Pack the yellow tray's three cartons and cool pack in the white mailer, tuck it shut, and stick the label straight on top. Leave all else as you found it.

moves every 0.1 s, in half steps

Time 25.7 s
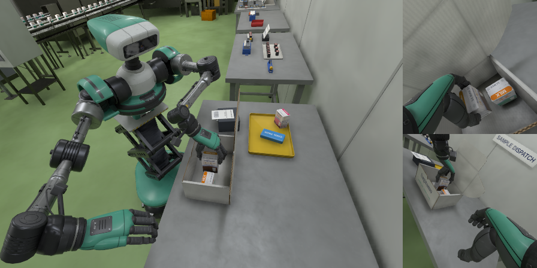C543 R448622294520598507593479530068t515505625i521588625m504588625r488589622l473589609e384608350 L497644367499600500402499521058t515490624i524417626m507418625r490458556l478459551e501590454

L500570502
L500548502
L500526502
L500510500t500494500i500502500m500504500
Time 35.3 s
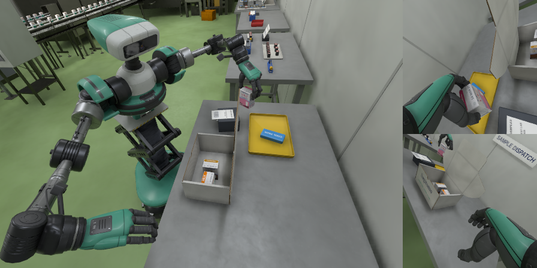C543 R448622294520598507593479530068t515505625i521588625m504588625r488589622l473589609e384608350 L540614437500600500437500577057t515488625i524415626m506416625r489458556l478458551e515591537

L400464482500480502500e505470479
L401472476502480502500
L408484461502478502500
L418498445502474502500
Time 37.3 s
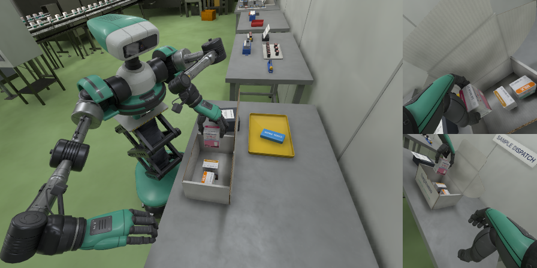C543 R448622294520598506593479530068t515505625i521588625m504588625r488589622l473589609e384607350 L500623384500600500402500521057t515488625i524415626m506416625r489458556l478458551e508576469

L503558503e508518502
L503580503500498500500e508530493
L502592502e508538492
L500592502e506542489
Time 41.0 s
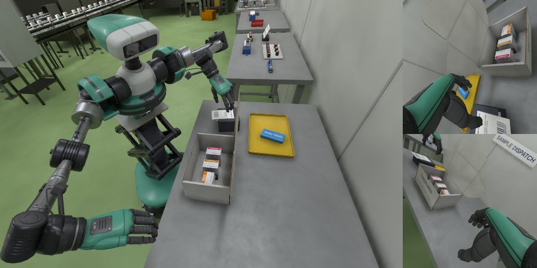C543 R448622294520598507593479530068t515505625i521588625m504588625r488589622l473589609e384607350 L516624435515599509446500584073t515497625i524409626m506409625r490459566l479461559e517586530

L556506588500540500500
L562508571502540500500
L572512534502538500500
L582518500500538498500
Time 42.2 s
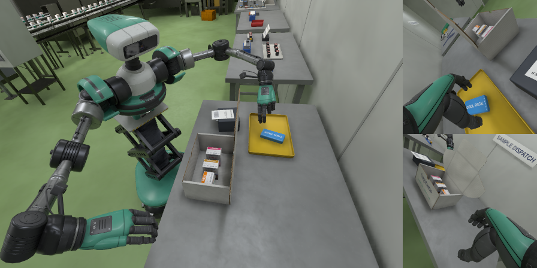C543 R448622294520598506593479530068t515505625i521588625m504588625r488589622l473589609e384608350 L563641427516599495529500596073t515497625i524409626m506409625r490459566l479461559e520595525

L568542453498538498500
L562540458500534498500
L548530468500526498500
L533518479498518498500
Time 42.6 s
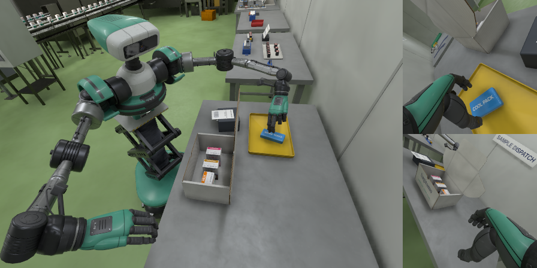C543 R448622294520598506593479530068t515505625i521588625m504588625r488589622l473589609e384608350 L574649419514599491550500586073t515497625i524409626m506409625r490459566l479461559e523600502

L518508492
L506502499500502498500
L502498502
hold
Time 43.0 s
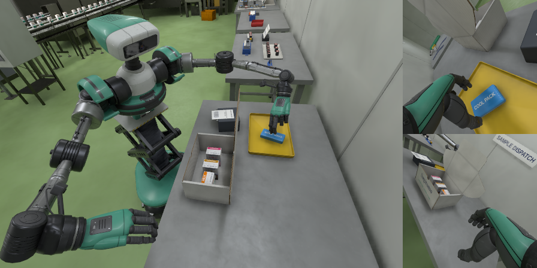C543 R448622294520598506593479530068t515505625i521588625m504588625r488589622l473589609e384608350 L576650418515599491552500585073t515497625i524409626m506409625r490459566l479461559e522601496

hold
L500508500
L498520502
L496540501e502510500
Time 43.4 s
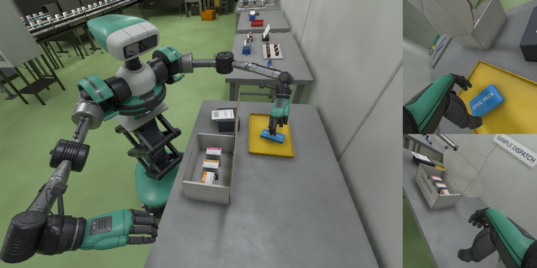C543 R448622294520598507593479530068t515505625i521588625m504588625r488589622l473589609e384608350 L576653418515598491552500585073t515497625i524409626m506409625r490459566l479461559e523601497

L496552499t500499500m500503500
L496552499t500497500i500503500m500505500
L496546499
L498532500t500497500
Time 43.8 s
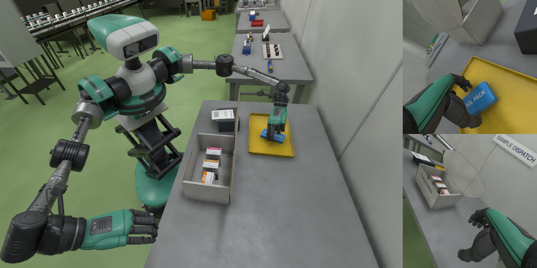C543 R448622294520598507593479530068t515505625i521588625m504588625r488589622l473589609e384608350 L575663418515599491552500585067t515495625i524411626m506413625r490459566l479461559e522605496

L500518500t500497500i500503500
hold
Lt499500500i500498500m500501500
Lt500496500i500500499m500504500r500500499l500500499
Lt500499500m500502500r500501500l500500501
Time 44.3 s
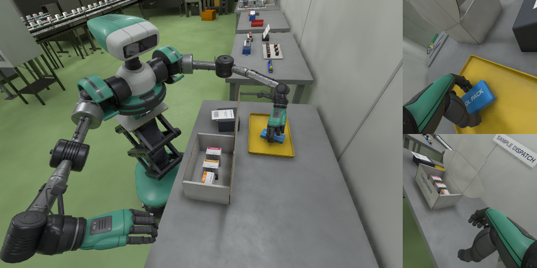C543 R448622294520598506593479530068t515505625i521588625m504588625r488589622l473589609e384608350 L575665418515598491552500585062t515491625i524413625m506416626r490459565l479461559e522606496

Lt500494500i500507500m500507500l500500501
Lt500490500i500511501m500510500r500500501
Lt500490500i500512500m500505500
Lt500500499i500499499m500501499
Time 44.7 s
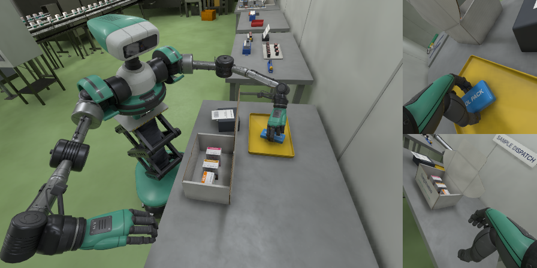C543 R448622294520598506593479530068t515505625i521588625m504588625r488589622l473589609e384608350 L575665418515598491552500585052t515488625i524421626m506420626r490460566l478461560e522606496

Lt500495499i500499499m500503498r500500499l501500499
Lt501490499i499501500m500505499r500500497l501500497
Lt500489499i499504500m500506499
Lt500488499i499506500m500508499r500500497l501500497
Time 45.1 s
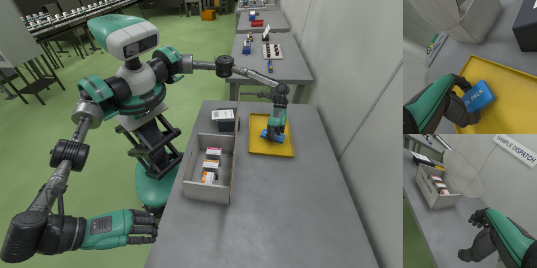C543 R448622294520598506593479530068t515505625i521588625m504588625r488589622l473589609e384608350 L575665418515598491552500585052t515487624i523420625m506420625r490460563l479460557e522606496

Lr500500497
Ll500500498
Lt500488499r500500497l500500498
hold
L500488502r500499497l500499498
L500474502
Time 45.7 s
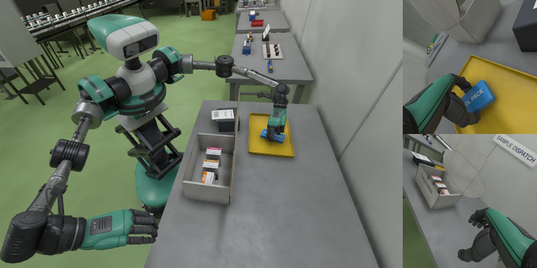C543 R448622294520598507593479530068t515505625i521588625m504588625r488589622l473589609e384608350 L575664418515599491552500585052t515487624i523420626m507421625r490460559l479460554e522606496

L498448502r500499498l500499498
L492428507500496500500
L480420516500488500500e504458556
L469422528500480500500r500499499l500499499e500456582
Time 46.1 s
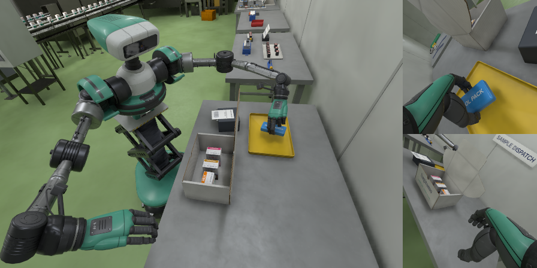C543 R448622294520598507593479530068t515505625i521588625m504588625r488589622l473589609e384608350 L573651420515598492549500587052t515487624i523420626m507421625r490459557l478459552e523600503

L455432539500472500500e495464599
L445440547500466500500e484470609
L440444550500464502500i500505500r499499499
L438446550500462502500
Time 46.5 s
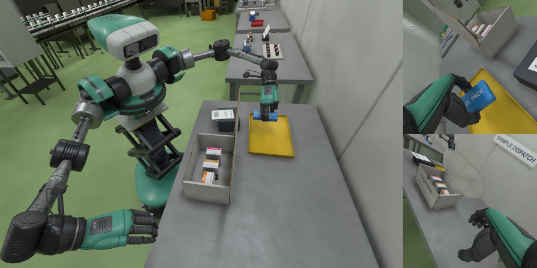C543 R448622294520598507593479530068t515505625i521588625m504588625r488589622l473589609e384608350 L563638429517598495527500596051t515487624i523420626m507421625r490458556l478458551e520593524

L435450545500462502500
L429454542500462502500
L422462536500464502500
L417468531502464502500
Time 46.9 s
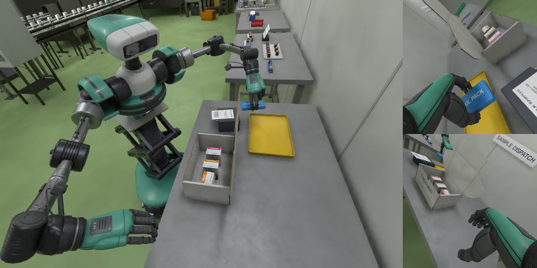C543 R448622294520598507593479530068t515505625i521588625m504588625r488589622l473589609e384608350 L549629438518598499500501600051t515487624i524421626m507421625r490458556l478458551e514593540

L412476520502462502500
L409480505500462502500
L404484489500462502500
L403488477502462502500
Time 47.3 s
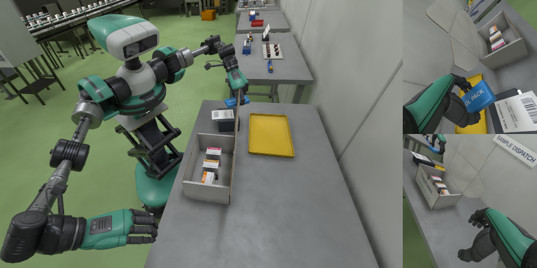C543 R448622294520598507593479530068t515505625i521588625m504588625r488589622l473589609e384608350 L530625440517598504473501596051t515487624i524421626m507421625r490458556l478458551e511593545

L410492462502462500500e524458448
L421498448500462500500
L442504430500462502500
L458510413500462502500
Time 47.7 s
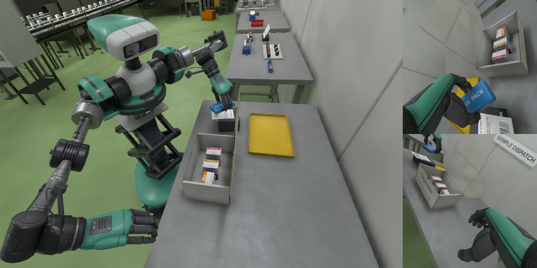C543 R448622294520598506593479530068t515505625i521588625m504588625r488589622l473589609e384608350 L514624430515598509448500585051t515487624i524421626m507421625r490458556l478458551e517584529

L468512403500462502500e516450360
L471514399500464502500
L471514397500464500500
L471514397500462500500
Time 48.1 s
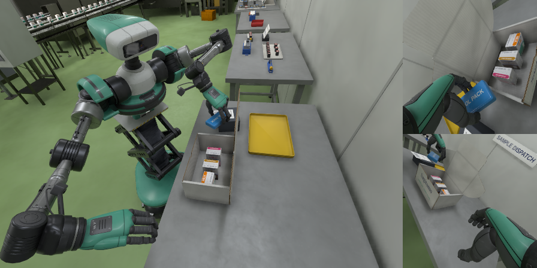C543 R448622294520598506593479530068t515505625i521588625m504588625r488589622l473589609e384607350 L507627409512598513427499568051t515487624i524421626m507421625r490458556l478458551e518576499

L474512396498462500500e464488363
L473514398498462500500e453494371
L473514400498464500500e442504373
L473514400500464500500e434514381
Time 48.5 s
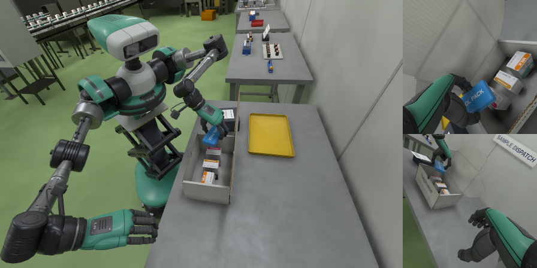C543 R448622294520598507593479530068t515505625i521588625m504588625r488589622l473589609e384608350 L502631388507598516411499545051t515487624i524421626m507421625r490458556l478458551e509575471

L474510402498466500500
L476512413498468500500
L484508435498476500500e441540426
L489506457498484500500e460542450
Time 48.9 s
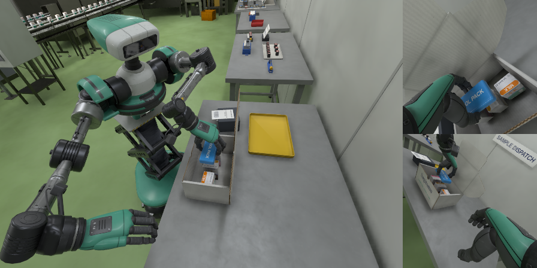C543 R448622294520598506593479530068t515505625i521588625m504588625r488589622l473589609e384608350 L497633370504598517403499524051t515487624i524421626m507421625r490458556l478458551e494581450

L498504481
hold
L502498502
hold
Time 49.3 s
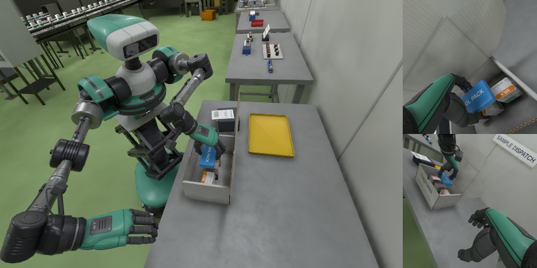C543 R448622294520598506593479530068t515505625i521588625m504588625r488589622l473589609e384608350 L496634367503599517402500521051t515487624i524421626m507421625r490458556l478458551e492584448

L500500500
L502512500e503516495
L502526500500498500500e507530497
L503538503e507532495
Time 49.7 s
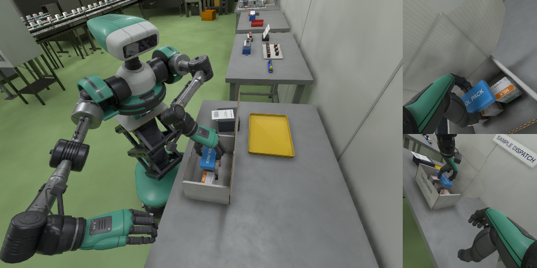C543 R448622294520598506593479530068t515505625i521588625m504588625r488589622l473589609e384608350 L497636367503599517402500520051t515487624i524421626m507421625r490458556l478458551e492587447

L502542500
L502532500
L500518502t499491499i500503499m499506499
L500506502t500497500i500501500m500502500
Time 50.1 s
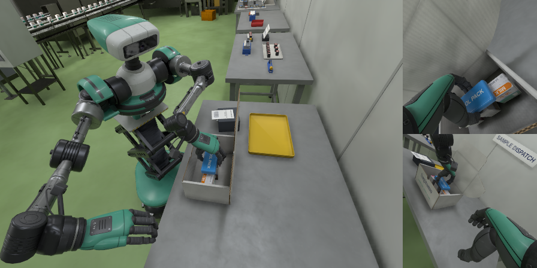C543 R448622294520598507593479530068t515505625i521588625m504588625r488589622l473589609e384608350 L497643367503599517402500520052t515487624i524421626m506421626r490458556l478458551e493591447

Lt500501500i500499500m500499500
Lt500501500i500499500m500499500
Lt500502500i500498500m500498500
Lt500502500i500497500m500498500
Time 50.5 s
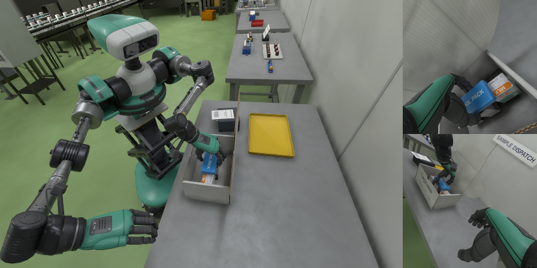C543 R448622294520598507593479530068t515505625i521588625m504588625r488589622l473589609e384608350 L497643367503599517402500520057t515490624i524418626m506418626r490458556l478458551e493591447

Lt500503500i500497500m500497500
Lt500501500m500497500r500500503l501502502
Lr500501504l500501503
Lr500502507l501502505
Ll500501504
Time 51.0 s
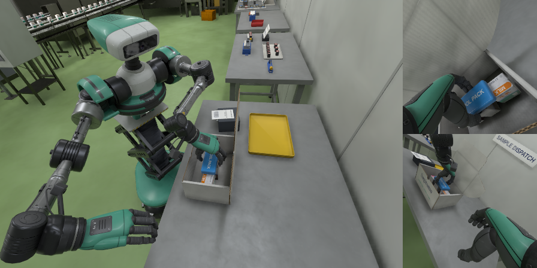C543 R448622294520598507593479530068t515505625i521588625m504588625r488589622l473589609e384608350 L497643367503599517402500520060t515491624i524416626m506416626r490459560l478460555e493591447

Lr500500504l500500502
Lr500500502l500500502
R500498502t500497500i500503501m500503500r500503500l499504499 L500498500t500503500i500497500m500497500r500500502
R504490509500504498500 L500484500t500505500i500495500m500495500
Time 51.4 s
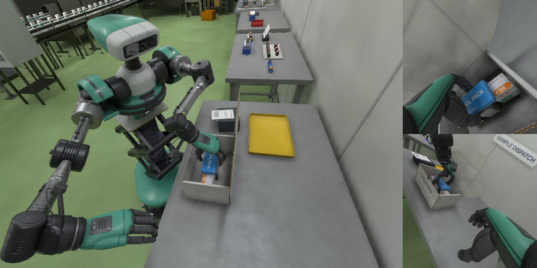C543 R448622294520598507593479530071t515504625i521590626m504590625r488591622l472592608e384608350 L497643367503599517402500520063t515493625i524414626m506414626r490460565l478461558e493591447

R508480518500508492500i500502500r500502500 L498466500t500502500i500497500m500498500r500500501l501500501
R515464532499514485500 L495448497498504498500t500504500i500495500m500496500r500500501l501500501
R523452544500520480500e443540506 L492440492497510497500
R529442554501524478500 L485450484491520494500
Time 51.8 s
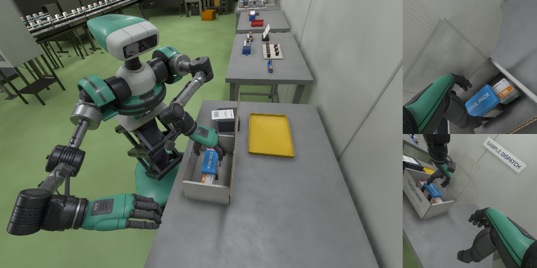C543 R453614301532595503593468519074t515503625i521591625m504591625r488592622l472593608e376615351 L496633366505599515403502525073t515497625i524409626m507409626r490459566l479461559e493587447

R530440560501526476500 L480470477487526493500l500500501
R532440560502526474500 L478486471486532491500
R532440558502524474500 L479492467486534491500
R532438558502524474500 L477494466484534490500e514508509
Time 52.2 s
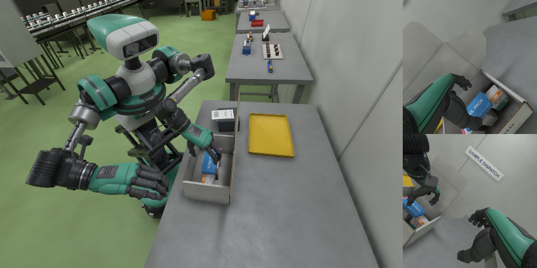C543 R460600313548588496588452502074t515503625i521591625m504591625r488592622l472593608e366621353 L492630359514599502412511546074t515498625i524408626m507409626r490460566l478461560e494585449

R532438560501526476500 L476494468483534492500e518518510
R534438561501526476500 L476494470483534492500e516512510
R532438558500526473500 L478494469484534490500
R531442556501524476500 L478496469484532490500
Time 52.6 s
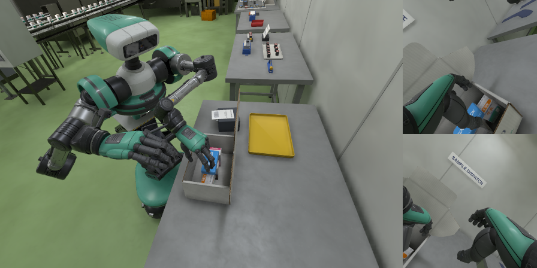C543 R468587325562577486576437487074t515503625i521591625m504591625r488592622l472593608e361622354 L487629351519597487427523564074t515498625i524408626m507409626r490460566l478461560e497587451

R528450549501520478500 L479496473485530493500
R523462536501516484500 L484496478489524495500
R513476523500510490500 L491498486493516496500
R506488511 L495498493
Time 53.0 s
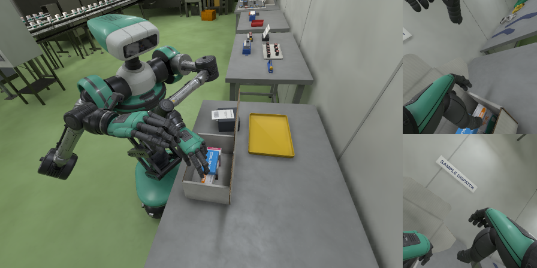C543 R472580332568571479568429480074t515503625i521591625m504591625r488592622l472593608e362622354 L484628347520595477438530573074t515498625i524408626m507409626r490460566l478461560e499588452

L496498499498502500500
L498498500
hold
hold
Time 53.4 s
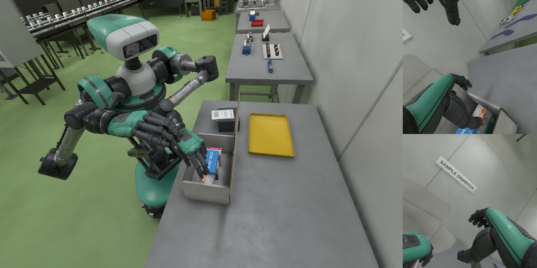C543 R472580332568571480568429480074t515503625i521591625m504591625r488592622l472593608e363622354 L484628347520595477439531573074t515498625i524408626m507409626r490460566l478461560e499588453

B498496506
B495489515
B492480526
B489472536
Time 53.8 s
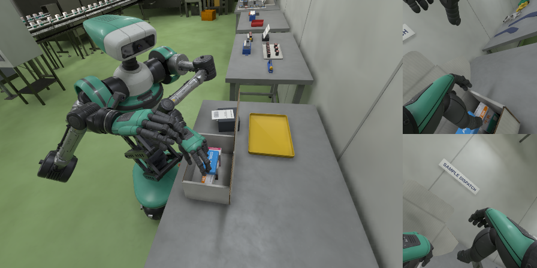C543 R474580334568571483569430484074t515503625i521591625m504591625r488592622l472593608e364622351 L486628349521595477435531569074t515498625i524408626m507409626r490460566l478461560e496588455

B487466545
L498500500 B485460553
B483456558
B482453562
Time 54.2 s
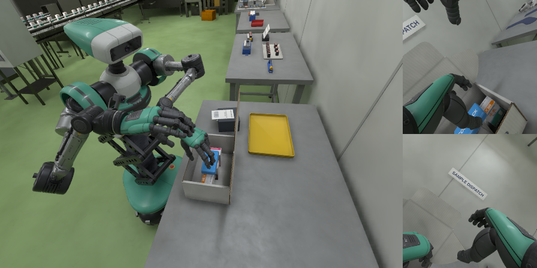C543 R480580338570571494571430494074t515503625i521591625m504591625r488592622l472593608e367622339 L488628355524595481425531558074t515498625i524408626m507409626r490460566l478461560e483588461

B482453563
B483453563
B483455560
B484458556
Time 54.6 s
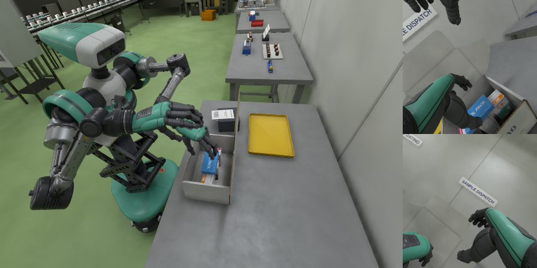C543 R485580345570571507571429507074t515503625i521591625m504591625r488592622l472593608e375622325 L490628363527595486415531544074t515498625i524408626m507409626r490460566l478461560e466588466

B486463549
B488469541
B491477531
B494485521
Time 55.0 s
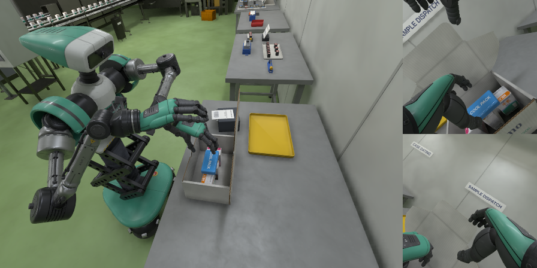C543 R487580349569571515569429515074t515503625i521591625m504591625r488592622l472593608e381622316 L491628367529595489411531534074t515498625i524408626m507409626r490460566l478461560e454588468

B497493510
hold
hold
hold
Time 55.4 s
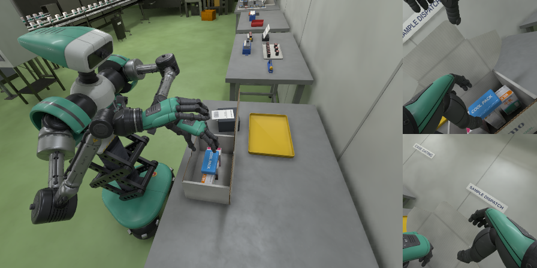C543 R488580350569571515569429516074t515503625i521591625m504591625r488592622l472593608e382622315 L491628369529595489411531533074t515498625i524408626m507409626r490460566l478461560e452588468

hold
hold
hold
hold
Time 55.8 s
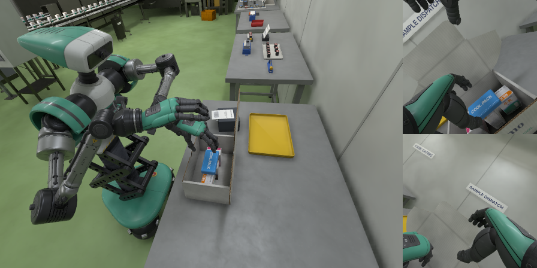C543 R488580350569571515569429516074t515503625i521591625m504591625r488592622l472593608e382622315 L491628368529595489411531533074t515498625i524408626m507409626r490460566l478461560e452588468

R514498501 L502496500497502495500t500499500m500501500
R531498501 L504492501494504490500t500493500i500506500m500507500
R548500498 L510488502489508483500t500489500i500510500m500511500
R558500498 L512484501487512477500t500496500i500510500m500505500
